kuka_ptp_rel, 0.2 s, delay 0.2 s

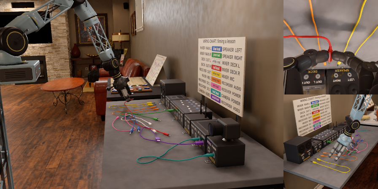R joints -40 55 -13 107 -4 -3 -43, 715 322 69, 41 5 -91, 11 99 11, 4, tips 0 -16 158, 30 125 157, 0 11 162, -30 108 170. Torso joints 642. Camera 285 -1398 469, 29 94 -20, 95 -30 -3

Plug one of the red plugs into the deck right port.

PTP_REL {A1 -2.12, A2 1.79, A3 -0.64, A4 0.05, A5 1.30, A6 -1.57, A7 1.02}
GRIP(0.0)
